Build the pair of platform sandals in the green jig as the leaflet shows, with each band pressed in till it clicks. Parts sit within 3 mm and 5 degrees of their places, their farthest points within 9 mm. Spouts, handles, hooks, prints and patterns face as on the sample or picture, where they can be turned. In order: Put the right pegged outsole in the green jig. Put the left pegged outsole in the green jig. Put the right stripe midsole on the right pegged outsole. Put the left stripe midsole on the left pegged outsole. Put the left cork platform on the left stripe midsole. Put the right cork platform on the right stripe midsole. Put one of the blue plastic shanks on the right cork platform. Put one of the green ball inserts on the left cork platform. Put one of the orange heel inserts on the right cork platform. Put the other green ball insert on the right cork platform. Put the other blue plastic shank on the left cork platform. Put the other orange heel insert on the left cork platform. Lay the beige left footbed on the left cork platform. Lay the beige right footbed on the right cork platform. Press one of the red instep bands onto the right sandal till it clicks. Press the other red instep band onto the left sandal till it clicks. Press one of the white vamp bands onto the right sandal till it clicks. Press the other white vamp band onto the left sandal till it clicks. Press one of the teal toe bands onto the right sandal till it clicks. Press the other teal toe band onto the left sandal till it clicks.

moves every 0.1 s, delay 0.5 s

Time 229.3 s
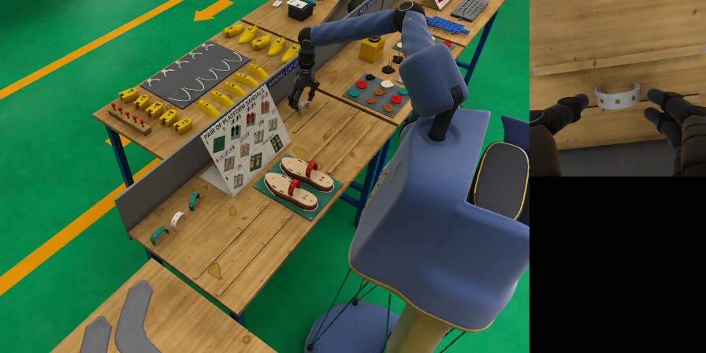C547 R553852697500600500425500434082t500447676i515552678m485551678e643717655

Rt500534490i500471493m500478494
Rt500535489i500465492m500481495
Ri500461491m500488497
R500495498i500459490
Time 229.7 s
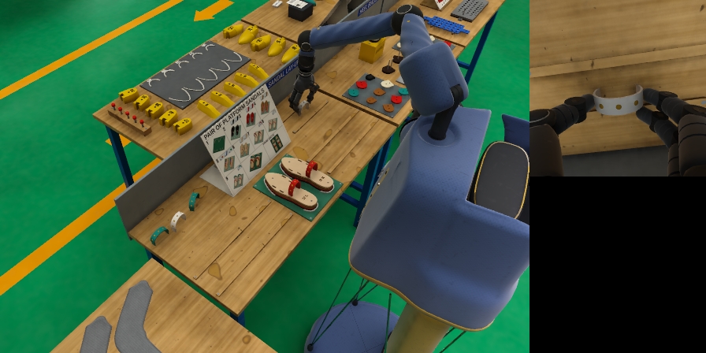C547 R553855697500600500425500434063t500456676i515544678m485539678e643720655

R500489497t500528491i500461491m500499500
R500480491t500525492i500464492m500503501
R500474482t500523493i500466493m500504502
R499477467t500521494i500467494m500505502
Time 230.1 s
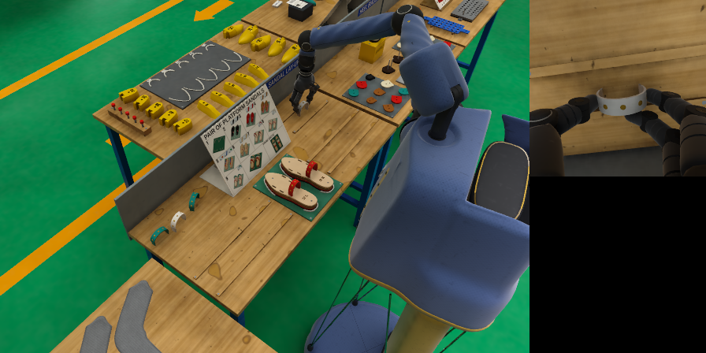C547 R553855697500600500425500434048t500463675i515548678m485518673e643721655

R498485455499500499500i500463492e508496500
R498492449e505498499
R497495447498500500500t500520494e504500500
R498496447e504502499
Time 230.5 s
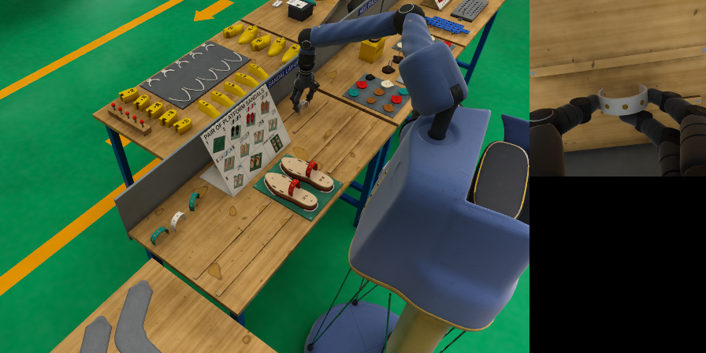C547 R553851696500600500425500434045t500464675i515549679m485514672e645719655

R498495447498500500500e501499500
R499497446e498503500
R497495447498500500500t500522494e498499501
R498496447498499500500
